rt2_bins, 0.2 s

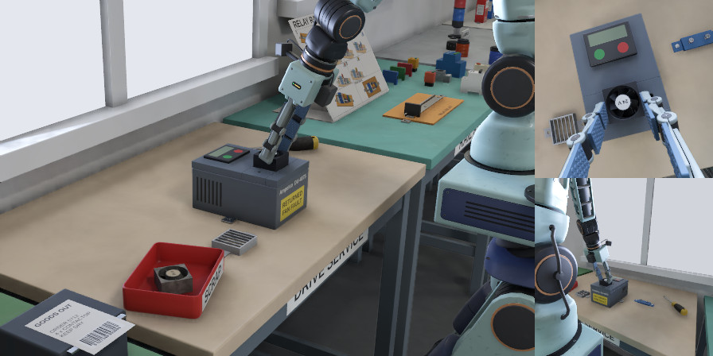R 418 158 139, 40 1 -91, 2 -100 0, 49. Base. Camera -253 1296 593, 48 -80 -36, -85 -53 3

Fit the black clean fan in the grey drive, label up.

0 128 128 126 128 128 128 181 128 128 128
